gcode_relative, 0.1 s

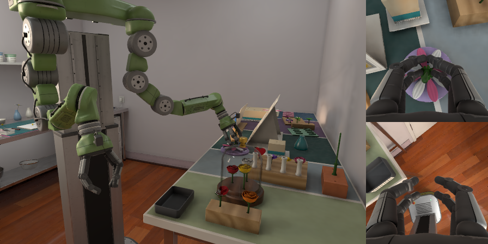R 418 -201 115, 38 0 -93, -20 -98 -8, 31, tips 18 -24 146, 18 23 147, -18 23 147, -18 -23 147. L 359 587 53, 56 8 -82, 11 -99 -2, 0, tips 18 6 145, 18 -8 144, -18 -16 146, -18 17 146. Base. Camera 1005 -493 437, -68 70 -22, 72 70 1

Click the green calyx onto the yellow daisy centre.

T1 G91 G1 X0.0 Y0.0 Z0.0 A0.0 B0.0 C0.0 S31.7
T2 G91 G1 X-0.8 Y0.0 Z3.7 A0.0 B0.0 C0.0 S0.6
